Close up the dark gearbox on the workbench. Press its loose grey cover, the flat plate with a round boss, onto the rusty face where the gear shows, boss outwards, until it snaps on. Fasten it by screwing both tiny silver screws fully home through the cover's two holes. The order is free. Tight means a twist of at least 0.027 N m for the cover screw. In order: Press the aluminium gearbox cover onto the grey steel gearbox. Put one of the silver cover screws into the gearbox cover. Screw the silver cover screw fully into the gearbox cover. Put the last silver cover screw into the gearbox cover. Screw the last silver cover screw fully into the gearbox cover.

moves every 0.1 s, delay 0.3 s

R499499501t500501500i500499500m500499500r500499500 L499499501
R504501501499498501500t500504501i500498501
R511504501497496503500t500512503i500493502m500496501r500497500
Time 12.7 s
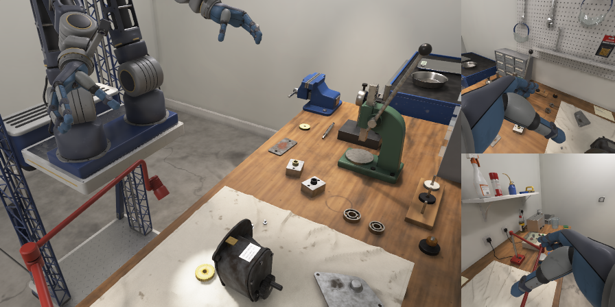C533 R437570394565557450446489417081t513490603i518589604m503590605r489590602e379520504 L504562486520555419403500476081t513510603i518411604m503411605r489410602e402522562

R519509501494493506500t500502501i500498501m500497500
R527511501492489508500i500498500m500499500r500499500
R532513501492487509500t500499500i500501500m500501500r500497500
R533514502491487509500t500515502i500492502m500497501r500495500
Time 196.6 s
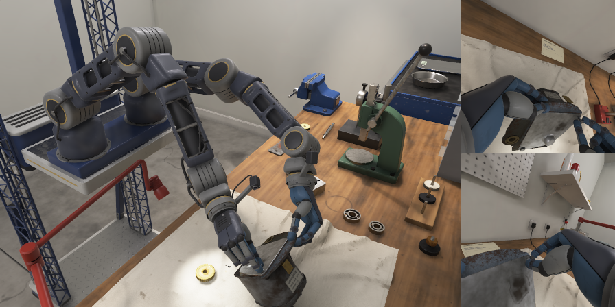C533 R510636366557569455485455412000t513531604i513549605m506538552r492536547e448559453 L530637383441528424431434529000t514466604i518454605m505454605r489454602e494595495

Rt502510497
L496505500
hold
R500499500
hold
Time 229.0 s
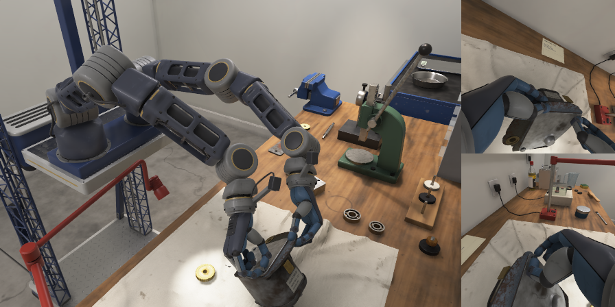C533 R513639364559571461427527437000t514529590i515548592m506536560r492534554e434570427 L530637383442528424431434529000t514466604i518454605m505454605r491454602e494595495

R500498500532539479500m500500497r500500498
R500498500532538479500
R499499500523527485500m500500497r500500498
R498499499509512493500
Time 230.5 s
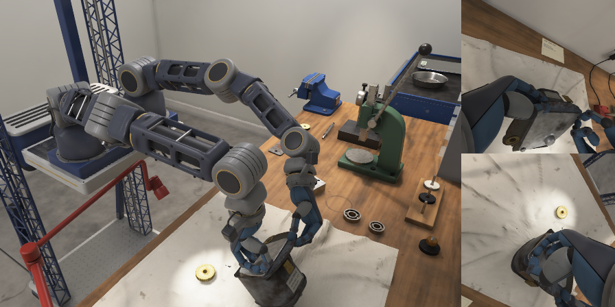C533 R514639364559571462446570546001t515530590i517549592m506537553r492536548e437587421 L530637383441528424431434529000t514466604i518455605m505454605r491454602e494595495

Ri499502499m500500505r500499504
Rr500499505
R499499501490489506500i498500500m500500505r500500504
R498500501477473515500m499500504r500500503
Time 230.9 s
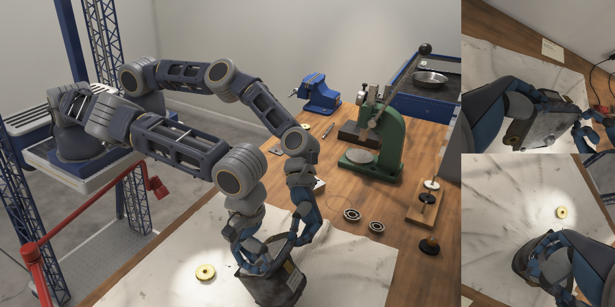C533 R514639364559571462446570546006t515526590i517553592m506537554r492534549e437587421 L530637383441528424431434529000t514466604i518455605m505454605r491454602e494595495

R498499501470464520500m499500504
R498499500468462521500
R499499500468461521500r500500501
R499499500468462521500
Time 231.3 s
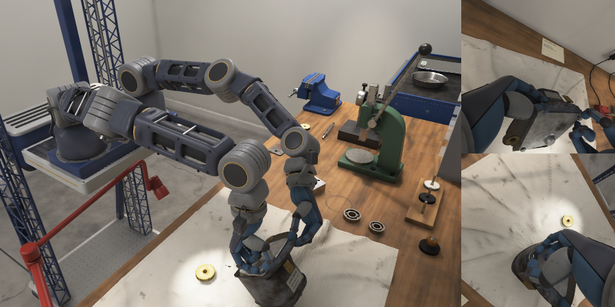C533 R513639364559571461428568514006t515526590i515553592m505537560r492534554e436580423 L530637383441528424431434529000t514466604i518455605m505454605r491454602e494595495

R498499500468462521500e497479510
R498500500468462521500
R499500500469463520500
R500499500470463520500
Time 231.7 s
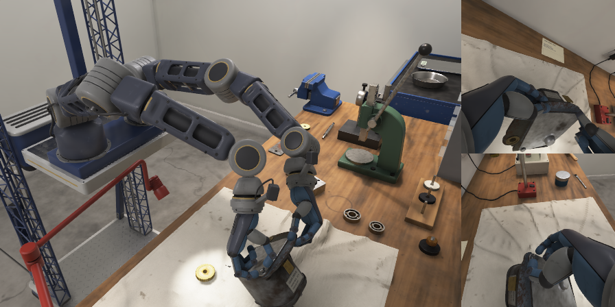C533 R513639364559571461425531442006t515526590i515553592m505537562r492534555e434568428 L530637383441528424431434529000t514466604i518455605m505454605r491454602e494595495

R499499500478473515500
R500499501490488506500
L496506499
hold
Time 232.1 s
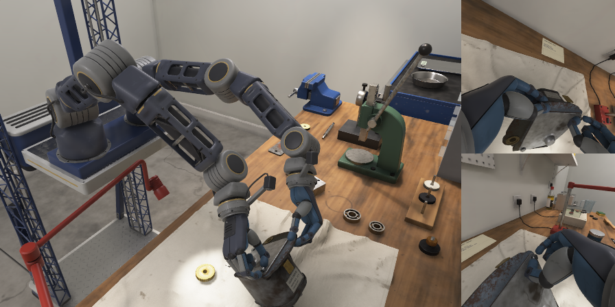C533 R513640364559571462467478408006t515526590i515553592m505537562r492534555e433563431 L530637383441528424431434529000t514466604i518455605m505454605r491454602e494595495

hold
hold
R500498500497496502500 Lt506462474i498518490r500504498
R500498500494493504500t500504500i501495499
R499498500495495503500
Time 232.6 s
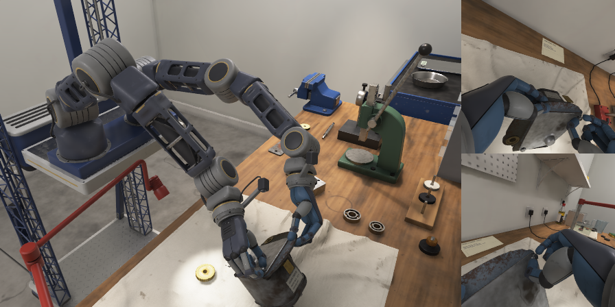C533 R513639364559571462473473408006t515526590i515553592m505537562r492534555e433563431 L530637383442528424431434529000t514466604i518455605m505455605r491454602e494595495

Ri500495500
Rt499500500i500495500 Li497517491
Rt500498500i499500500
Rt500502499i501497498m500500499r500500499
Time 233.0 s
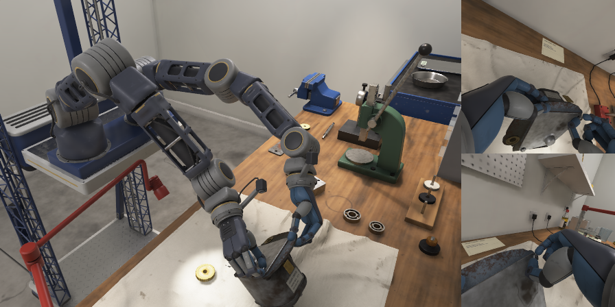C533 R513639364559571461480466408002t515529590i516549591m505537562r492534555e433563431 L530637383441528424431434529000t515466604i519455605m505455605r491454602e494595495

Rt501506497i501495496m500500497r500500497 Li497516492
Rt501507496i502493496
R499499501502503498500m500500497
R499499501513515491500t500507497i501492496m500500497r500500498e499505495 Li499520489m499511494
R500499501524529484500t500507497r500500498
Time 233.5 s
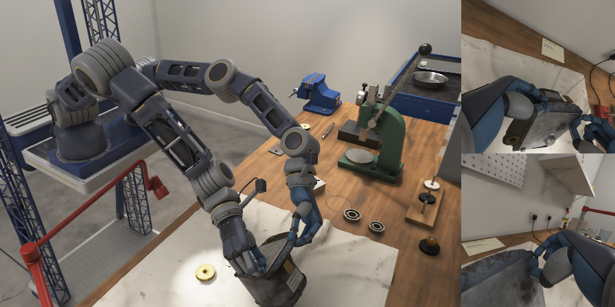C533 R513639364559571461480466408001t515529590i516548591m505537561r492534554e433563431 L530637383442528424431434529000t515466604i518454605m505454605r491454602e494595495

R499499501530536480500m501500497r500500498e503512493 Lt504462475i499521489m500510495
R500500502532538479500r500500498 Li499519490m502505498
R499500501532538479500 L495505499
R500499502532538479500m500500498r500500498 Lm501508497
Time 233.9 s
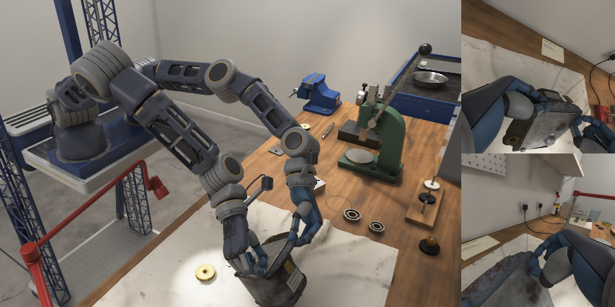C533 R513639364559571461450494414000t514529590i515548591m505537557r492534551e433566429 L530637383442528424431434529000t515465604i518454604m501455605r491454602e494595495

R500499501532538479500 Lm501509496
R501499501532538479500
R501499501532538479500t501507497m500501498r500501499
R501499501530537480500t501506498i501494497m500501499
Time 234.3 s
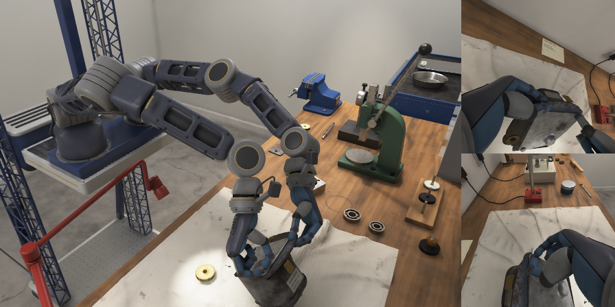C533 R513639364559571461419548465000t514529590i515548592m506537555r492534549e435575424 L530637384442528424431434529000t515465604i518454605m503454605r491454602e494595495

R500499501520524487500t500502499i500497499
Rt500499500i500501500m500499501r500499501
R499499501501501499500t500497500i500503500
Rt500496500i500504500 L495505499t503463475m501510494r500504498
